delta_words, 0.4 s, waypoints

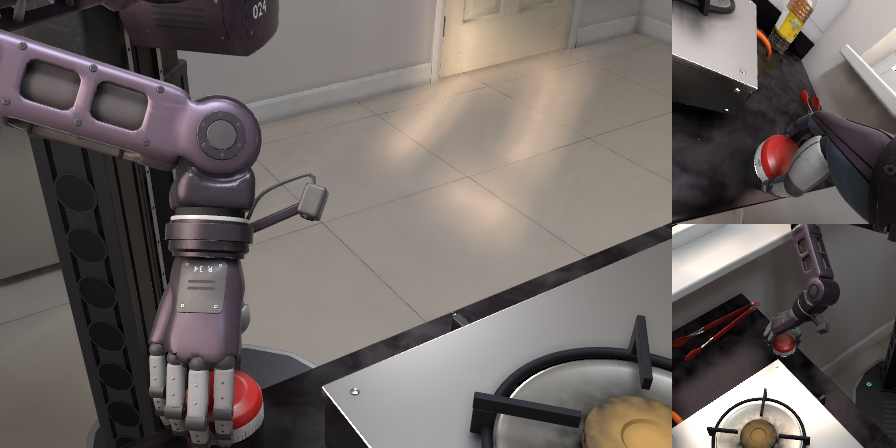R -85 440 420, 1 100 -1, -6 -1 -100, 55, tips 12 6 105, 18 73 105, 3 74 105, -11 68 102, -23 70 91. Camera 491, 0 55 84, 100 0 0

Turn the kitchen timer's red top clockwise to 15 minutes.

R left 1 down 5 near 2 cw 19 close 14t504540489i499477497m500487498r501495500l500500500
